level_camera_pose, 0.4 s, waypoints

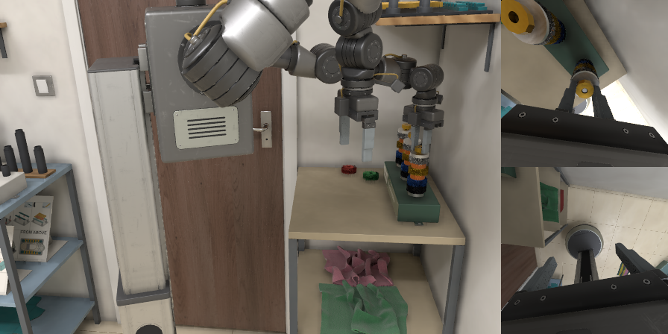R 217 328 974, 0 100 0, 20 0 -98, 110. L 487 453 1317, -1 100 0, 49 0 -87, 29. Base. Camera 670, -1 35 94, 100 4 0
R554582494500600500520500402110 L622613579499600500549500413029 B500500500

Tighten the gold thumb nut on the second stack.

R555582494 L622613579499600500533500406020
